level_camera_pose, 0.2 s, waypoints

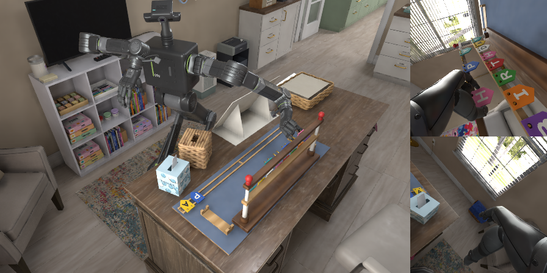R -324 689 1149, 0 100 1, -43 0 -90, 96, tips 15 -12 123, 21 106 124, 4 106 125, -13 107 122, -28 104 102. L 415 833 1049, 66 41 -63, 69 0 72, 30, tips 14 -15 124, 15 -76 125, 7 -45 62, -10 -42 56, -22 -42 50. Base. Camera 1838, -1 62 78, 100 1 0
R419672537500600501457500410096t500500500i500500500m500500500r500500500l500500500 L604708512566541437569500572030t500500500i500500500m500500500r500500500l500500500 B500500500

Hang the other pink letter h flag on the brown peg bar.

L602708513566541437569500572031i500499500m500500501l500500501
